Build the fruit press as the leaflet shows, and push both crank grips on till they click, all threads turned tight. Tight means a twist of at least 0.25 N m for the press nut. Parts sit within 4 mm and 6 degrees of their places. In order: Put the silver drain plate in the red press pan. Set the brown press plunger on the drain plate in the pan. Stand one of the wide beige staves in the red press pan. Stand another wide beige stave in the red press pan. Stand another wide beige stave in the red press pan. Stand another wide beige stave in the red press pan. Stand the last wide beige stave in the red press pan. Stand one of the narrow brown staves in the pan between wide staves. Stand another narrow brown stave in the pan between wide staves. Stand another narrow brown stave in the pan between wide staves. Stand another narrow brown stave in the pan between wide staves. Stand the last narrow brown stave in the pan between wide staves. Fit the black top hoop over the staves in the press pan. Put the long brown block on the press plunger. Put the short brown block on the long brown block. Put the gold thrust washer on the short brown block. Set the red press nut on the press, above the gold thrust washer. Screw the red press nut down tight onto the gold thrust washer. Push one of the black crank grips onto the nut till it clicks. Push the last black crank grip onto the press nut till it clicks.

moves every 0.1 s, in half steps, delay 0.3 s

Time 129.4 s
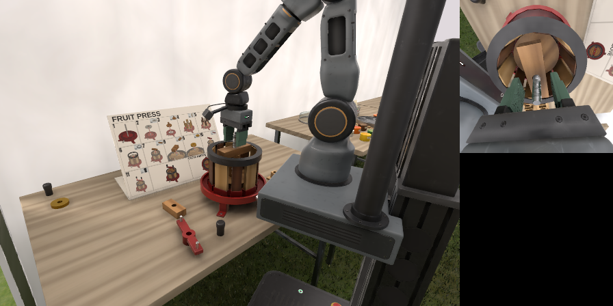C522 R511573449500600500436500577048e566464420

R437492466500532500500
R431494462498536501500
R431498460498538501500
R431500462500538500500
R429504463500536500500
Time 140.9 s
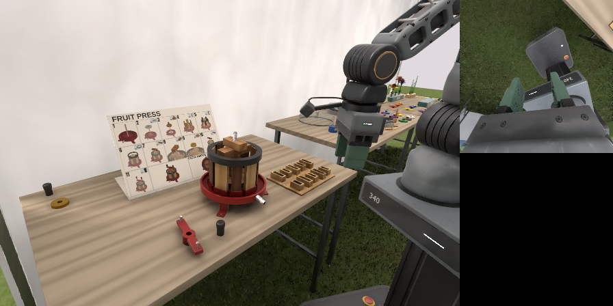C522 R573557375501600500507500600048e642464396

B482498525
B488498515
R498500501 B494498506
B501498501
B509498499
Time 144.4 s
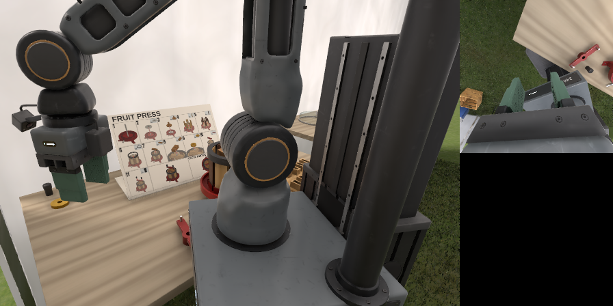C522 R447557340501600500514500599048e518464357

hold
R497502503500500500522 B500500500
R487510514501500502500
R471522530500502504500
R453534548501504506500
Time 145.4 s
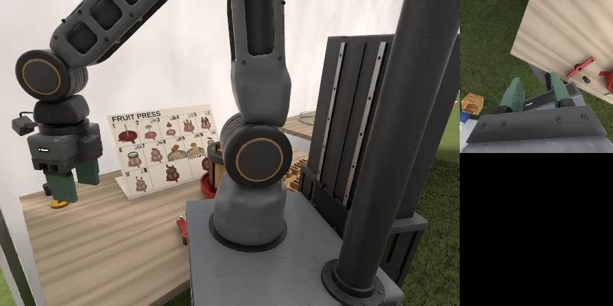C522 R435566352497600500517500599048e503465356

R437548571502504510500
R436548569502504510500
R434548570503504507500
R434546570503504507500
R436546569502504510500
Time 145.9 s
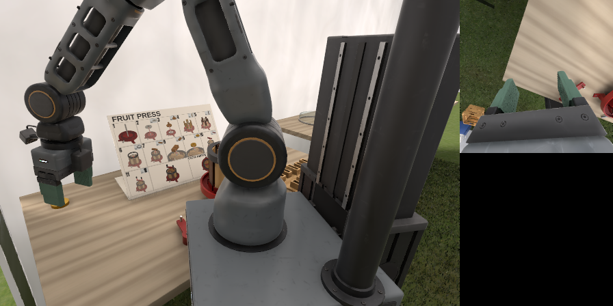C522 R420578370490599502520500598070e486470360

R436548569502504510500
R437548571502504510500
R437548571503504507500
R434546570503504507500
R434548570502504510500
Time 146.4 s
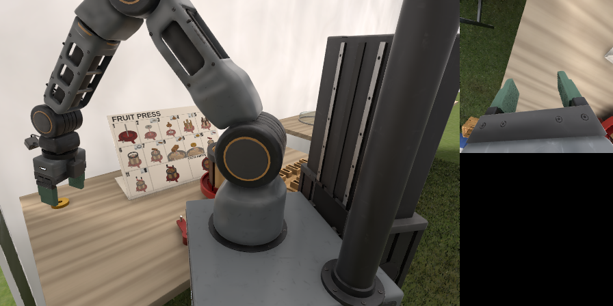C522 R401593391482598504524500597070e465484372

R434548570502504510500
R436546569504504509500
R436548569504504509500
R436548569501504508500
R439544566501504508500
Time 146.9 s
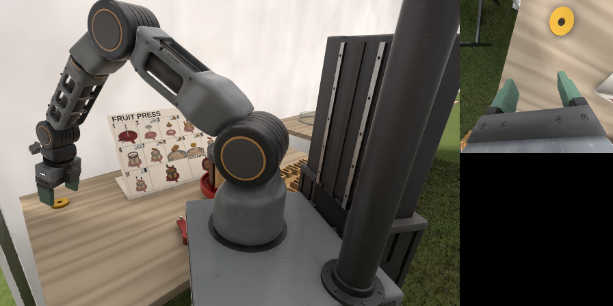C522 R385605408476597506527500596070e455499381

R445538559503504507500
R458528544502504506500
R471520530502502506500
R486510513
hold
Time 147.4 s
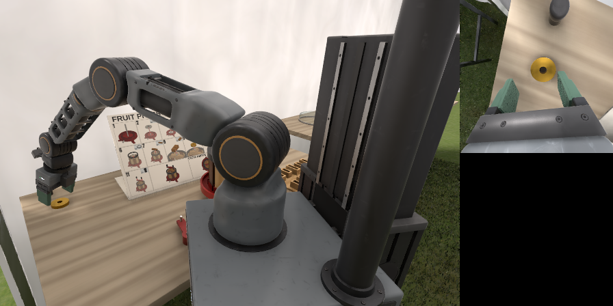C522 R368618428470595510531500595070e447526391

R498498501
hold
R500500500
R499502498
R499510498
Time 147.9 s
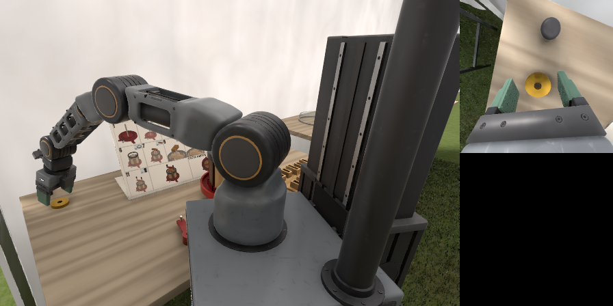C522 R365620430468594511532500595070e447530392

R500520500500500500472
R500522500
R500520500
hold
R499504498
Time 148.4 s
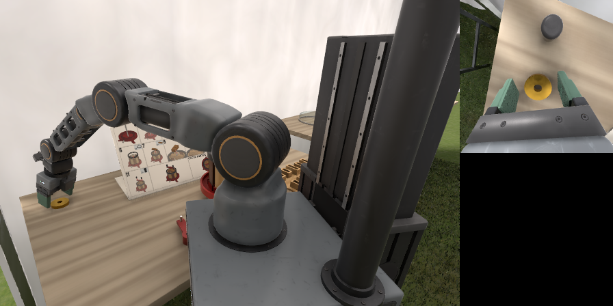C522 R365623430468594511532500595070e446532392

hold
R500500500
hold
hold
R500474500500500500492
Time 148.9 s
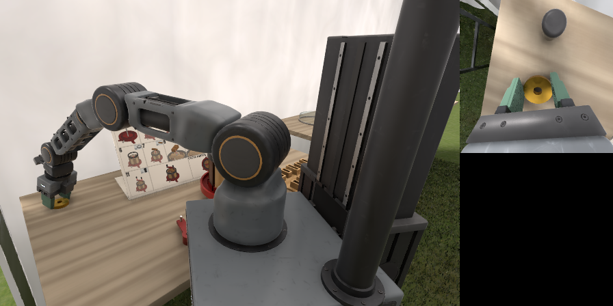C522 R365625430468594511532500595048e446534392

R500446500
R500416500500502500500
R502398499499506498500
R504388500500508500500
R507388501500508500500
R519392503500510500500
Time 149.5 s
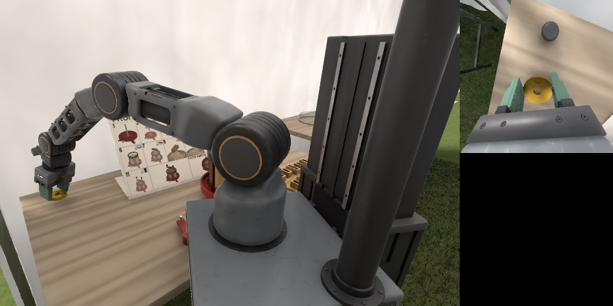C522 R365614430468594511532500595047e447525391

R530396504500510500500
R547402508500508500500
R561410511499508498500
R577422512499510498500
R586434513500510500500
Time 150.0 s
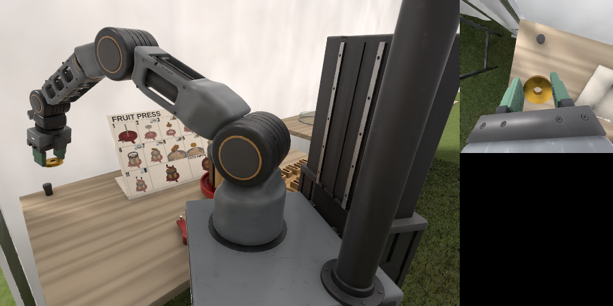C522 R369585431468594514540500592047e455504388

R594446516500510500500
R600456515499510498500
R605466516499508498500
R607474517500508500500
R608480519500510500500
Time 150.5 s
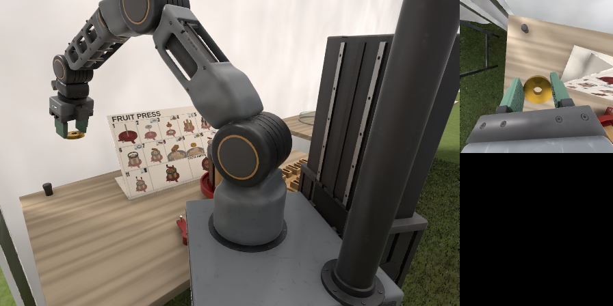C522 R393563434470594516549500587047e476480383

R608484519499510498500
R610490518499510498500
R610496518500510500500
R610498518500508500500
R610500518499508498500
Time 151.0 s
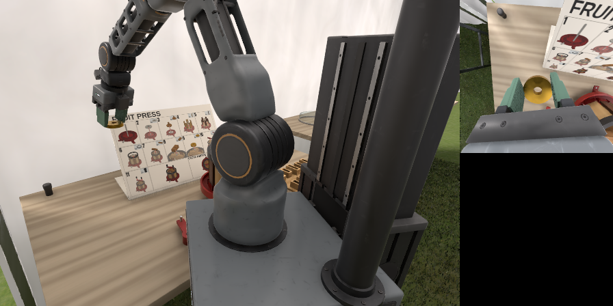C522 R419557438471594518555501583047e491471379

R610502518499510498500
R610502518499510498500
R610502518502510499500
R610502518502510499500
R610504518499510498500
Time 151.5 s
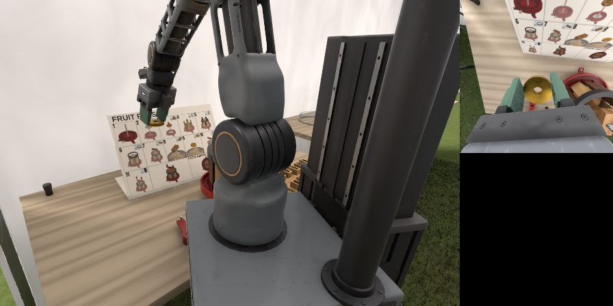C522 R450556443473594520562501578047e505466372

R611504520499510498500
R613506519499508498500
R612508517499508498500
R606510517500510500500
R594512516502508499500
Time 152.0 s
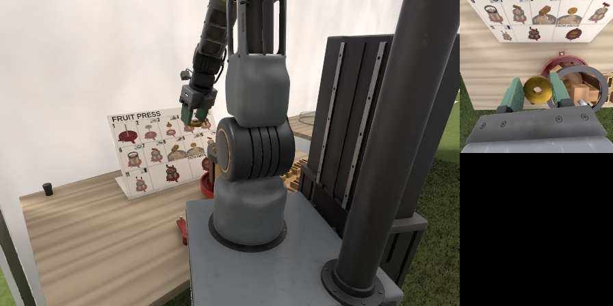C522 R483557447475594523570501572047e514465366

R570516511501506497500
R545518509499504498500
R522510506
R508502503500502500500
hold
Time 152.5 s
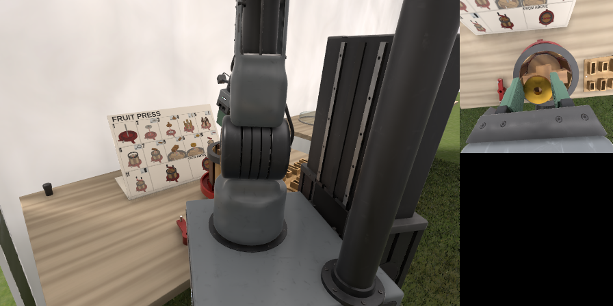C522 R505560450476594525574501567047e516465368

hold
R500510500
R498520501
R498526501
R500530500
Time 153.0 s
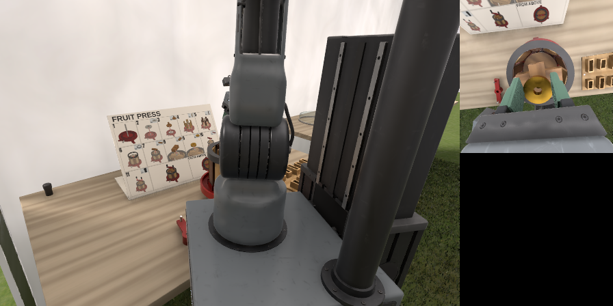C522 R508562451477594525575501566047e516465370

R500530500
R500524500
R502514499
R502504499
hold
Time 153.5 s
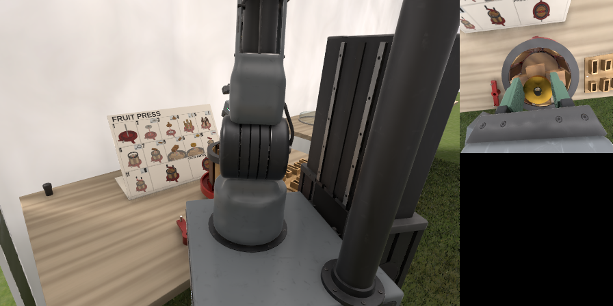C522 R508569451477594525575501566047e517466375

hold
R498500501500500500517
hold
hold
hold
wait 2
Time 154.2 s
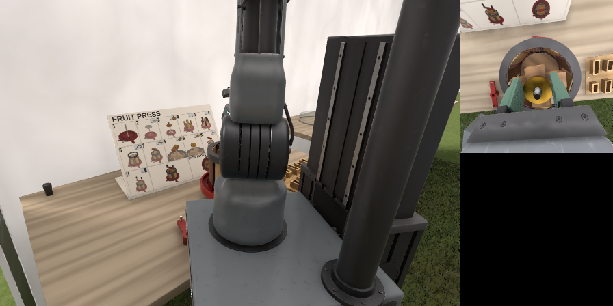C522 R508571451477594525575501566047e517466376

hold
hold
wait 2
R501482497
R499462494
R500450480
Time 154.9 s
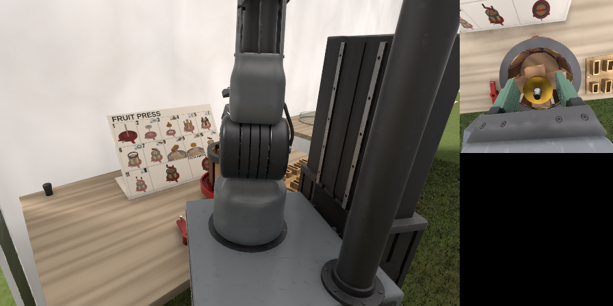C522 R508571451477594525575501566064e517466376

R498448466
R498458466
R498472475
R499486487
hold
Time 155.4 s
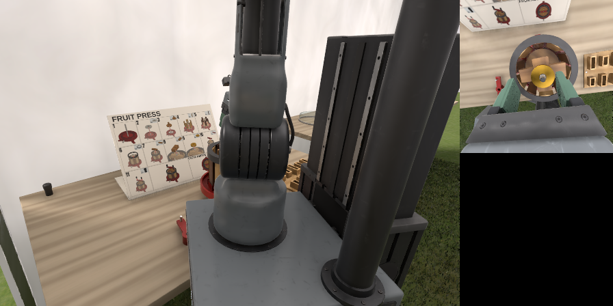C522 R508559445477594526575500566064e516464362

hold
hold
B497500499
B490500498
B479500496
B468500493
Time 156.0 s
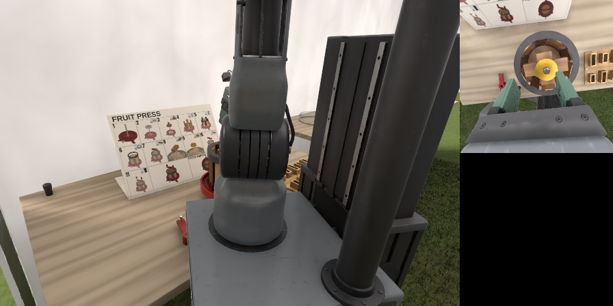C522 R508557444477594525575501566064e516464360

B458500491
B450501489
B443501488
B438501488
B435501489
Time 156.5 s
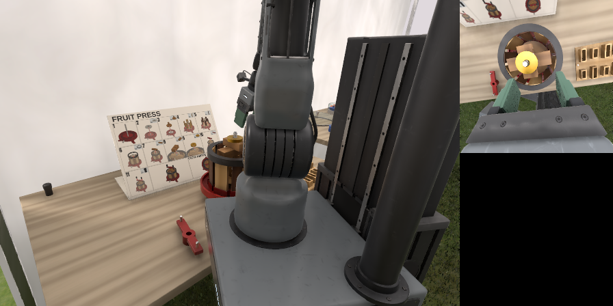C522 R526557447478594526576501564064e535464364

B435501487
B436501488
B440501489
B445500490
B452500491
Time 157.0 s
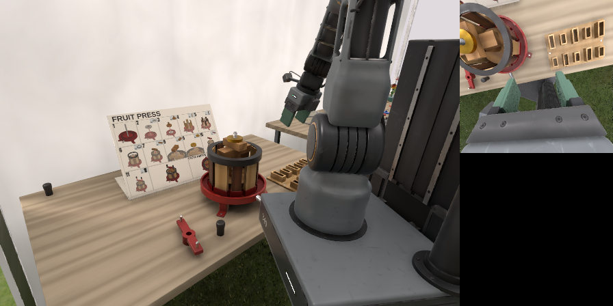C522 R561557453479594527579501561064e563464368

B460500491
B470500492
B481500496
hold
hold
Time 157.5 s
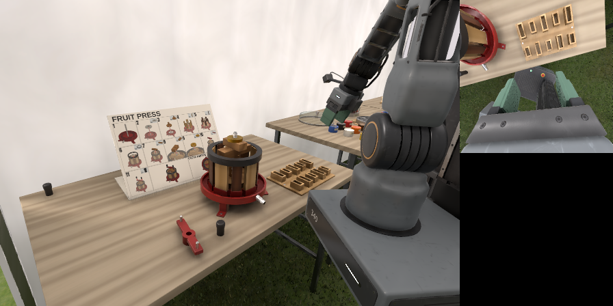C522 R593557457480594527582501558064e591464372

hold
hold
hold
hold
R477500488499500498489
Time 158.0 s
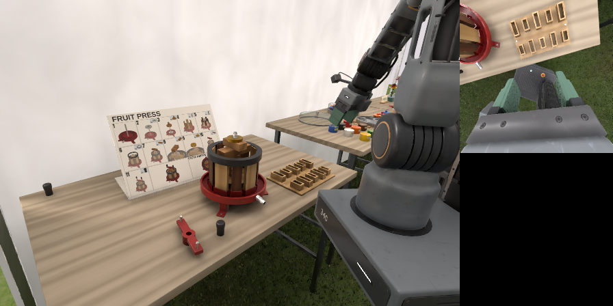C522 R598557457480594528582501557064e596464373

R454500474497500499500
R430500458497502497500
R415500450494502496500
R406500445495502498500
R404500444495502498500
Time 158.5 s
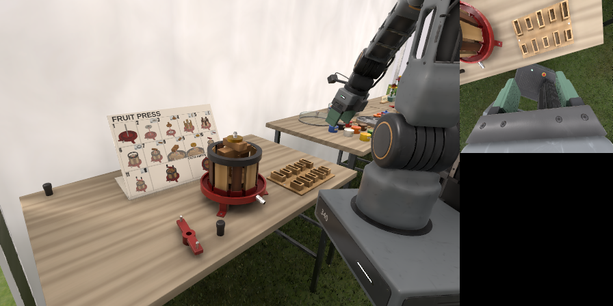C522 R593557455480594527582501557061e596464370

R404500445494502496500
R404500445494502496500
R404500444493502499500
R404500444493502499500
R404502445495502498500
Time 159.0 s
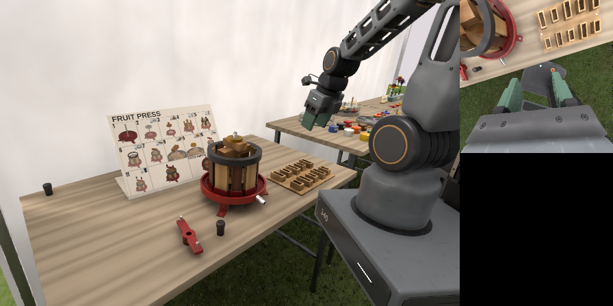C522 R568557440485596523583500555053e599465360

R402502444493500499500
R402504444493500499500
R404508444492502497500
R404512445492502497500
R404518445495502498500
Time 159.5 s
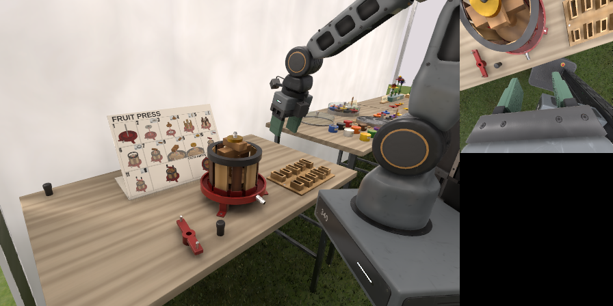C522 R541557425489598518584500554053e600464366

R404524445495502498500
R407530446492502497500
R411540449492502497500
R411548451493502499500
R417558453493502499500
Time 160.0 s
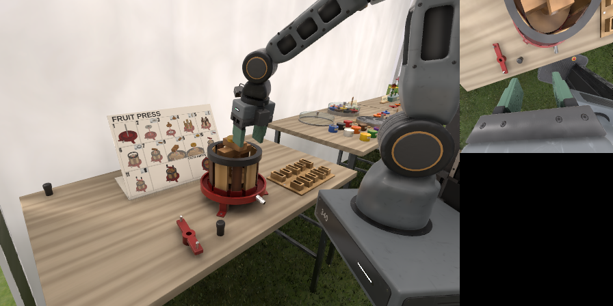C522 R513562409493599513585499552053e580466376

R424570456492502497500
R433580461494502496500
R443590468495502498500
R454598474493502499500
R465602480493502499500
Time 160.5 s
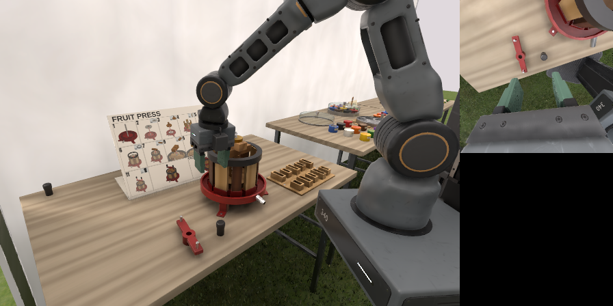C522 R492575397496600507586499550053e560473378

R476600489495502498500
R486594493495500498500
R494574496495500498500
R497550499
R498524501
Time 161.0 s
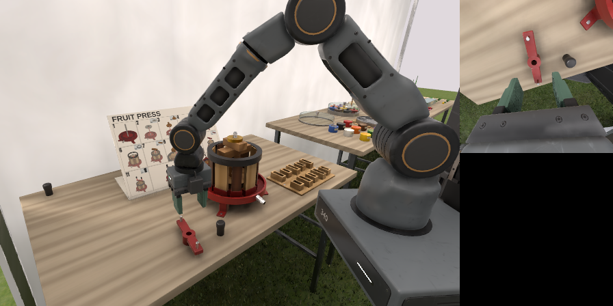C522 R481602390499600503587499549053e539489379

R500508500
hold
hold
R500512500
R501526502
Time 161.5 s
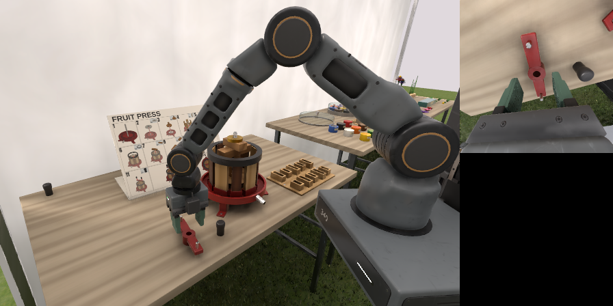C522 R480613390500600500587499549053e532497381

R501534502
R500534500498500501473
R500530500
R501526502
R500514500
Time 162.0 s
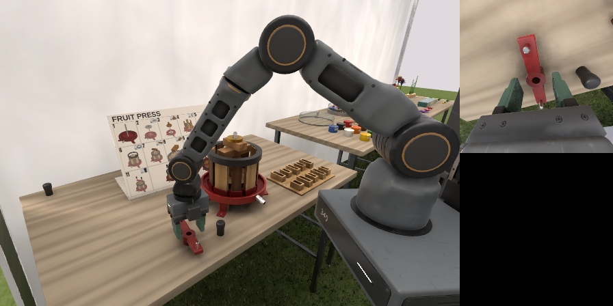C522 R480619390500600500587500549053e530500381

R500504500
hold
hold
hold
hold
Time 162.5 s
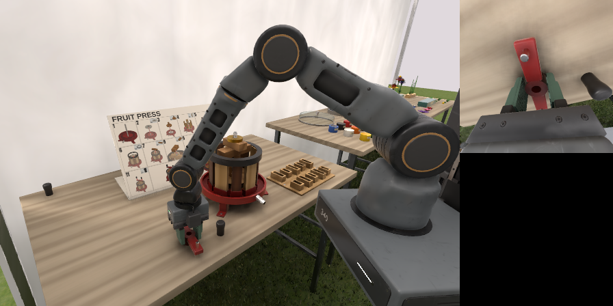C522 R480624390500600500587500549036e528504382

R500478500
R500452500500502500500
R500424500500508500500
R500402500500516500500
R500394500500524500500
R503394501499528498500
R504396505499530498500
